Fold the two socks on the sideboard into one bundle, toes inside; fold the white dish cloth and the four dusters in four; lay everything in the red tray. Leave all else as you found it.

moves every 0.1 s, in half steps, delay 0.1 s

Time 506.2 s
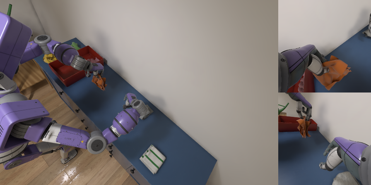C557 R516715366466594508499491600016t515525624i515569625m506544574r490540566e482687291 L466701409504600503428505431001t516466625i525452625m506449626r490457555e384663430

L459480520497500503500
L460482518
L460482518499502502500
L459482520499502504500e462486520
L459480520497502503500e460484518
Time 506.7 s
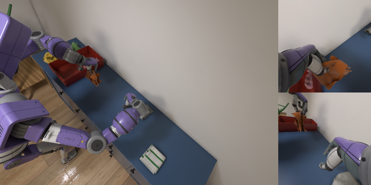C557 R516715366466594508499491600016t515525624i515569625m506544574r490540566e482687291 L455696414502600501427503432001t516466625i525452625m506449626r490457555e374662436

L462480520497502503500
L462480520
L460484518
L457488519497500503500
L455494519
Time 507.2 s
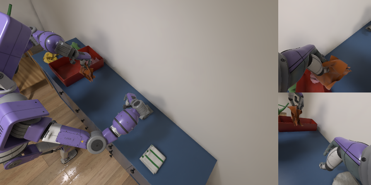C557 R516715366466594508499491600016t515525624i515569625m506544574r490540566e482687291 L444691419501600500426501433001t516466625i525452625m506450626r490457555e363659441

L455498519497500503500
L455500519496500505500
L455500519496500505500
L455498519497500503500
L455498519497498503500m499515491e452494506
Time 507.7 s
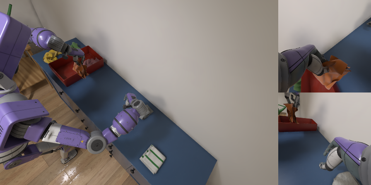C557 R516715366466594508499491600016t515525624i515569625m506544574r490540566e482687291 L431690424498600497426496433001t516466625i525452625m506450626r490457555e351659444

L455498519496498505500e451492505
L455498519
L456498517497500503500
L455500519
L455498519497500503500
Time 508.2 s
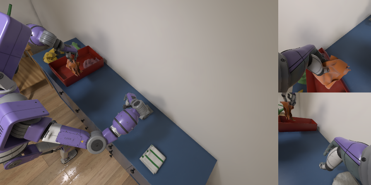C557 R516715366466594508499491600016t515525624i515569625m506544574r490540566e482687291 L419690429495600495427493432001t516466625i525452625m506450626r490457555e337659445

L453498520496500505500
L455500519496498505500
L461506514497498503500
L464512511497498503500
L468514509497498503500
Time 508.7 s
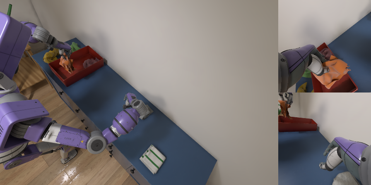C557 R516715366466594508499491600016t515525624i515569625m506544574r490540566e482687291 L407691434492599492428489432001t516466625i525452625m506450626r490457555e324659443

L468516509496498505500
L467518508
L467516508497498503500
L467514508497498503500
L467516508497498503500
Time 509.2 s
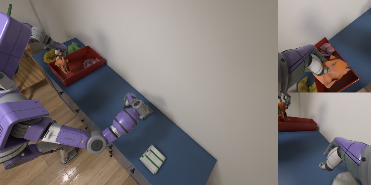C557 R516715366466594508499491600016t515525624i515569625m506544574r490540566e482687291 L398695436490599489429485431001t516466625i525452625m506450626r490457555e314661441

L467516508497498503500
L469516508497498503500
L479522506
L490526502
L496528499
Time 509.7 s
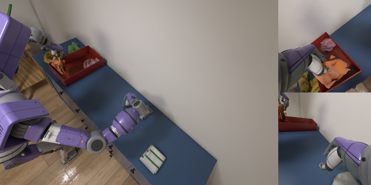C557 R516715366466594508499491600016t515525624i515569625m506544574r490540566e482687291 L390701438488598487430482430001t516466625i525452625m506450626r490457555e305662437

L496528499499498502500
L497530497
L496528499
L496528499
L496528499
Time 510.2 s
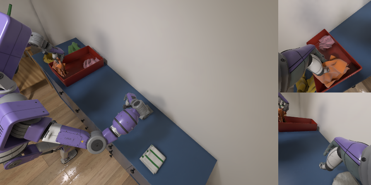C557 R516715366466594508499491600016t515525624i515569625m506544574r490540566e482687291 L389708437487598487431482430001t516466625i525452625m506450626r490457555e304663436

L497530497
L497528497500498500500e494502498
L496528499e497500497
L496526499
L497516500499500502500
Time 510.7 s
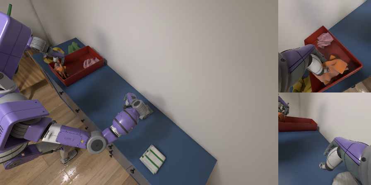C557 R516715366466594508499491600016t515525624i515569625m506544574r490540566e482687291 L388716437487598486432481429001t516466625i525452625m506450626r490457555e302665436

hold
hold
hold
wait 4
L500502500
L502508501
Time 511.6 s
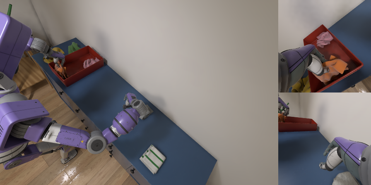C557 R516715366466594508499491600016t515525624i515569625m506544574r490540566e482687291 L388717437487598486432481429001t516466625i525452625m506450626r490457555e302665436

L503516503
L505520504
L505518504
L508512509
L512508513499500502500
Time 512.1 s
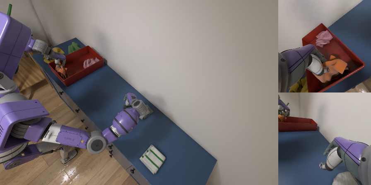C557 R516715366466594508499491600016t515525624i515569625m506544574r490540566e482687291 L389721438487598486432480429001t516466625i525452625m506450626r490457555e303667436

L517506514
L517504514499500502500
L514504515499500502500
L514504515499500502500
L515504513499500502500
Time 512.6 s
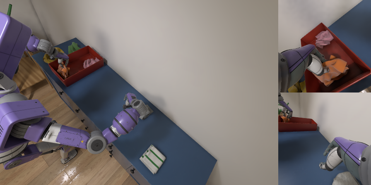C557 R516715366466594508499491600016t515525624i515569625m506544574r490540566e482687291 L392723441485598484432478430001t516466625i525452625m506450626r490457555e307668438

L515504516499500502500
L515504516499500502500
L515504513497500503500
L514506515
L512510513499500502500
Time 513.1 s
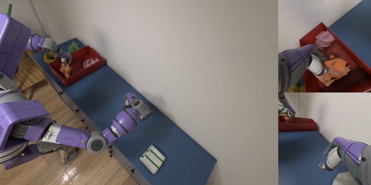C557 R516715366466594508499491600016t515525624i515569625m506544574r490540566e482687291 L397724445483597482433476430001t516466625i525452625m506450626r490457555e312670439

L512512513499500502500
L512512513499500502500
L512510510499500502500
L512510510499500502500
L512510513499500502500e517498504
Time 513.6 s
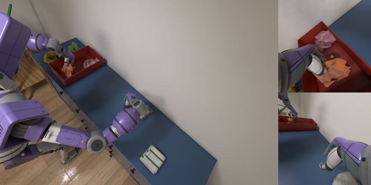C557 R516715366466594508499491600016t515525624i515569625m506544574r490540566e482687291 L400726449482596481433474431001t516466625i525452625m506450626r490457555e316671441

L512510513497498503500
L512510513
L514512512499500502500
L511512512499500502500
L511516509499500502500
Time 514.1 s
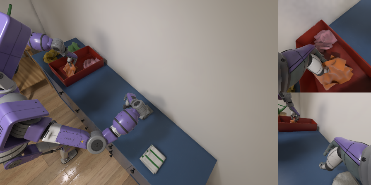C557 R516715366466594508499491600016t515525624i515569625m506544574r490540566e482687291 L404730452480596479434471431001t516467625i525452625m506450626r490457555e322672442

L509516508497500503500
L508516509
L508518509497500500500
L508518509496500502500
L511516509497500503500
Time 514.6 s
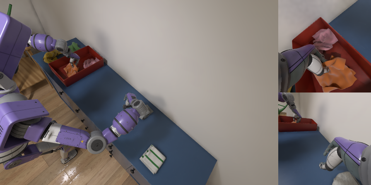C557 R516715366466594508499491600016t515525624i515569625m506544574r490540566e482687291 L406734455478595477434468432001t516467625i525452625m506450626r490457555e325674442

L511516509
L509518508497500503500
L508522507
L508524507497500503500
L505522507497500503500
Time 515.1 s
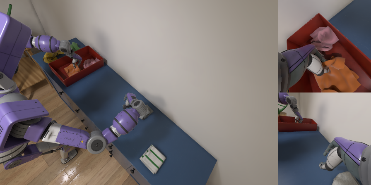C557 R516715366466594508499491600016t515525624i515569625m506544574r490540566e482687291 L408739457476593474435464433001t516467625i525452625m506450626r490457555e329676442

L505512504
hold
L500500500
hold
hold
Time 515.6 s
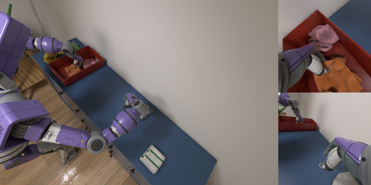C557 R516715366466594508499491600016t515525624i515569625m506544574r490540566e482687291 L409742458474593473436463433001t516467625i525452625m506450626r490457555e331678442

Lt502479492i496506497m499506495r500501502
L502498501t500497498i499491501m500491499r500503506
L502498501501500498500t499510500i500481501m500481500r500501507
L502498501t499514500i500481500m501481500r500500507
Lt499514501i499483499m500485500r500501505
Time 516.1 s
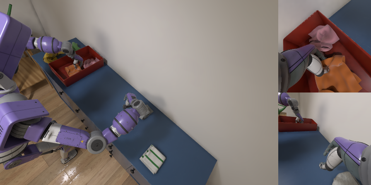C557 R516715366466594508499491600016t515525624i515569625m506544574r490540566e482687291 L409742458475593474435464433016t516469624i524439626m506437625r490459562e331678442

L502498501501500498500t500506500i499493499m500495500
Lt500501500r500501502
L502500501501500498500
L502500501
L502498501501500498500
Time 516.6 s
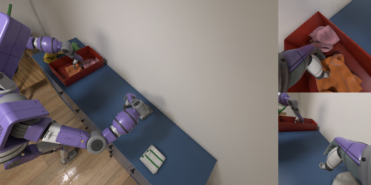C557 R516715366466594508499491600016t515525624i515569625m506544574r490540566e482687291 L409741458476594475435465432035t515478624i523428625m506428625r490460566e331677442

hold
hold
hold
L503498503501500498500
L506494505503500497500
L508492507505500497500
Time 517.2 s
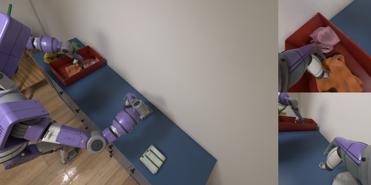C557 R516715366466594508499491600016t515525624i515569625m506544574r490540566e482687291 L410741459477594476435467432035t515478624i523428625m506428625r490460566e331677442

L508492507505500497500
L509492505504500495500
L509490505505500494500
L506486505505500494500
L505480504504500495500
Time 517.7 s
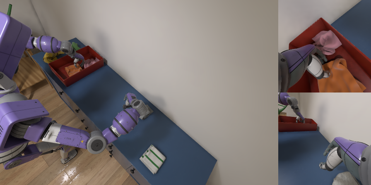C557 R516715366466594508499491600016t515525624i515569625m506544574r490540566e482687291 L412738461481596480433473431035t515478624i523428625m506428625r490460566e331677442

L504476501504500495500
L504474501504500495500e495486503
L504476501505500497500e495486503
L504476501507500495500e493490502
L504476501505500494500
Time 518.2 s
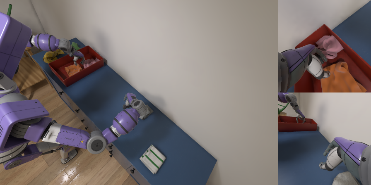C557 R516715366466594508499491600016t515525624i515569625m506544574r490540566e482687291 L414731461486598485432480429035t515478624i523428625m506428625r490460566e329674443

L504474501504500495500
L503472503504500495500
L505468504505502494500
L506466505507502492500
L505466507508500494500
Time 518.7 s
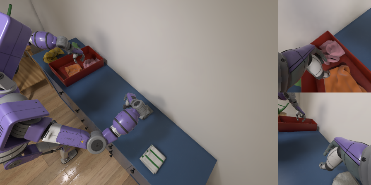C557 R516715366466594508499491600016t515525624i515569625m506544574r490540566e482687291 L415723462491599490431487429035t515478624i523428625m506428625r490460566e327672443

L503466505508500494500
L506466505507502492500
L506466505505502494500
L505468504505502494500
L503480503
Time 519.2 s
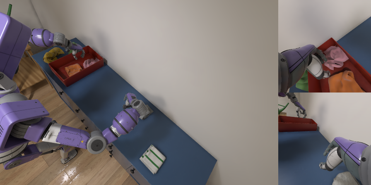C557 R516715366466594508499491600016t515525624i515569625m506544574r490540566e482687291 L417715464497600496430495429035t515478624i523428625m506428625r490460566e326670443

hold
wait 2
Lt500501501i500499501m500501500
Lt500508502i499490502m499508496
Lt500520502i496478502m499524477
Lt500527499i495472499m500525462
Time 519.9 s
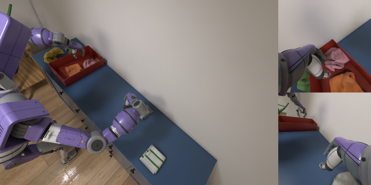C557 R516715366466594508499491600016t515525624i515569625m506544574r490540566e482687291 L417713464498600497429496429040t515483626i523422627m505434623r490460566e325669443

Lt500526497i494477496m501516461
Li495488496m501505476
Lm501502490
Lm500501494
Lm500500495
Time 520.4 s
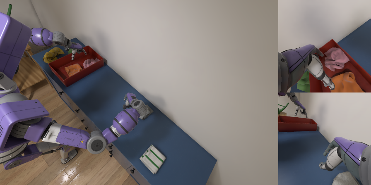C557 R516715366466594508499491600016t515525624i515569625m506544574r490540566e482687291 L417713464498600497429496429071t515512623i515395624m506457579r490460566e325669443

hold
L500502503500498500500t500490502i500512502
L503506508501494498500t500484502i500518502
L506512511503490500500t500485501i500516501
L506512511503490500500t500490500i500512500
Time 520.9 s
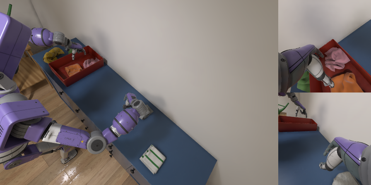C557 R516715366466594508499491600016t515525624i515569625m506544574r490540566e482687291 L418714465498600497431497427053t515501625i515409626m506456574r490460566e326670443

L506512511501492498500t500491499i500512500
L505512512501492498500t500488500i500512500
L505512512501490498500t500489500i500512500
L506512511501490498500t500489500i500507500
L506512511503490500500t500491500i500505500e510498501
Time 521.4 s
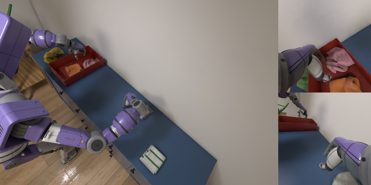C557 R516715366466594508499491600016t515525624i515569625m506544574r490540566e482687291 L419717469499600499438499421028t515484625i515427625m506456574r490460566e329672443

L505510512503490500500t500495500i500502500
L505510512501492498500t500496499i500509498m500500499r500500499
L506514511501492498500t500499500i499502500m500500501r499500500
L506512511503490497500t500496499i500503499m500500501r500500499
L506512511501490498500t501487497i501510497m500500498r500500498
